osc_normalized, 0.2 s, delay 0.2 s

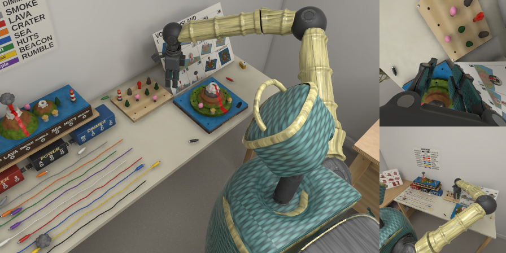R 797 -137 152, -1 0 -100, 78 -62 0, 37. Base. Camera -184 469 1204, 52 -39 -76, -53 -85 6

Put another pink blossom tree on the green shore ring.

[0.052, 0.077, -0.243, 0.000, 0.000, 0.000, 0.34, 0.000, 0.000, 0.000]
